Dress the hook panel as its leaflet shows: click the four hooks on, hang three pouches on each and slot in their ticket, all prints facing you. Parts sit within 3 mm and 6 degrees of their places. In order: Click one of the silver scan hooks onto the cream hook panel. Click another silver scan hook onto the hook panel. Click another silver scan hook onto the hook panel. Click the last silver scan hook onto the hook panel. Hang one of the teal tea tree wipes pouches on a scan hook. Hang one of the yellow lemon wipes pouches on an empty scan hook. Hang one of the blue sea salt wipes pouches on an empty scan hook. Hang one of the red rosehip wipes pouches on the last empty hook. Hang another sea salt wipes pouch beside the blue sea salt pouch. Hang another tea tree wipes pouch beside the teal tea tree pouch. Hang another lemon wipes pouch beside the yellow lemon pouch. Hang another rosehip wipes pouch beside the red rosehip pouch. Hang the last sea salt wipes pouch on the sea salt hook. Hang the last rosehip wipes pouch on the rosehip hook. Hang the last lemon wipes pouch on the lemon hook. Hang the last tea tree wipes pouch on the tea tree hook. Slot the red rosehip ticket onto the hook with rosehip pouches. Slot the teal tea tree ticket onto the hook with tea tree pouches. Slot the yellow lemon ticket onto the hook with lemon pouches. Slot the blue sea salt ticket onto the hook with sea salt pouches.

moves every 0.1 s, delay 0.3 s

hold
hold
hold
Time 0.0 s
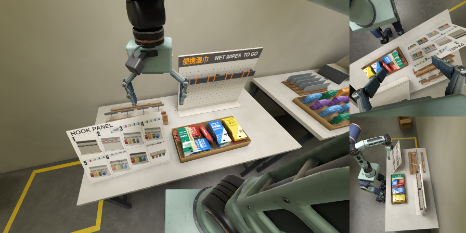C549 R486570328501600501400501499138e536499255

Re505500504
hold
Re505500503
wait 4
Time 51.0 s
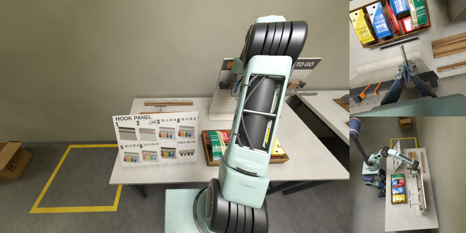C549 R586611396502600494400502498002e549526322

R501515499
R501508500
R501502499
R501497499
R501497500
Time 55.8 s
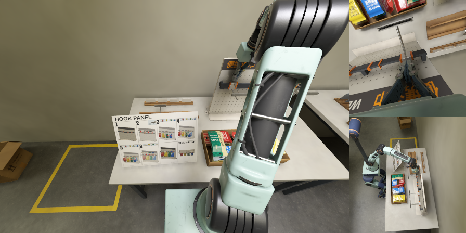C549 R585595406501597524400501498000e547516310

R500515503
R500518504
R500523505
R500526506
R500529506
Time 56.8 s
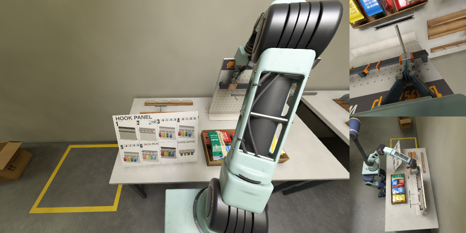C548 R585598408501597524400502498000e548518314

R500494499
R500493498
hold
hold
hold
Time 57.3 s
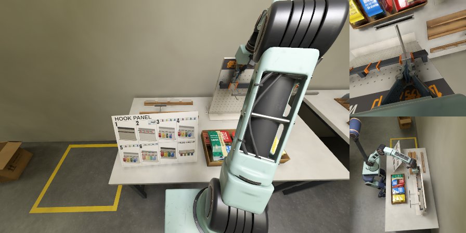C549 R585597406501597524400501498000e547517310

R499489497500499500500
R495480493499497499500
R479483488498486497500
R461494485497475495500
R451500484497469494500
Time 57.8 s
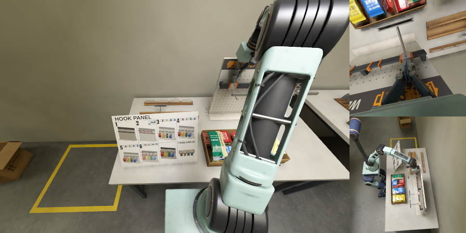C549 R584593405501597524400501497000e547516309

R448502484496465494530
R447505486495464494500
R448509488494464495500
R449514491494464496500
R451518494495464497500
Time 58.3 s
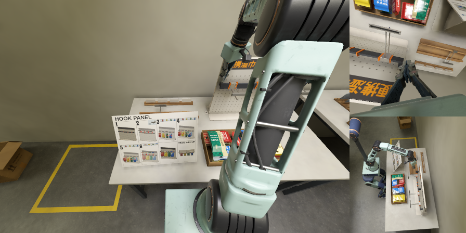C549 R561591397500598518416509446003e540510301

R452524497494463498500
R455529501494464498500
R458534505495464499500
R459535506496464500500
R460537507496464501500
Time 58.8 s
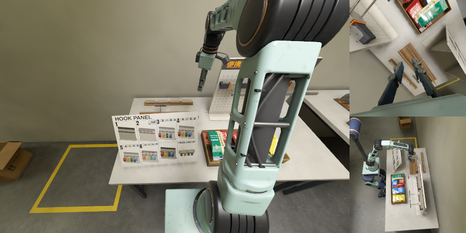C549 R536599394499600507465506407030e535511303

R461537509497464501500
R461538509497464501500
R461535508497464502500
R461534507498464502500e485527525
R461533506498464503500e483528523
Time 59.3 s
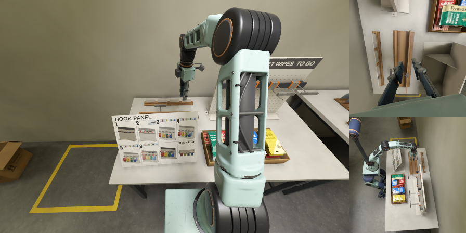C549 R511621398499600496540497408030e531521318

R460532505498464504500
R461531505498464504500
R461528504499465504500
R464525503499468504500
R472520502499475503500
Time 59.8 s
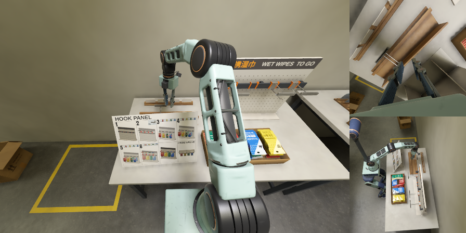C549 R489640402499599488590495456030e523538333

R482514502500484502500
R491507500500492502500
hold
hold
R500500500
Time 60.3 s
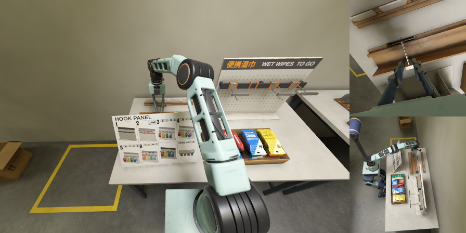C549 R474650403501599486600499500030e515554340

hold
hold
R501511498501500501500
R501522496
R501529496501501501500
R500532496501501501500
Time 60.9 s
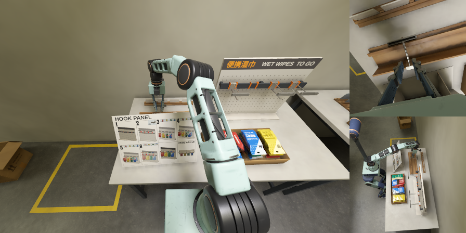C549 R474651403500599486600500502030e515554340

R501528496
R500520498
R500510499
hold
hold
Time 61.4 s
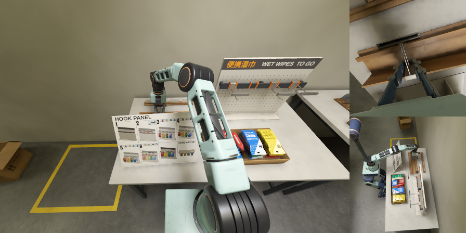C549 R474666401498599487600502501030e516557342

R500500500500500500470
R500500500
hold
hold
hold
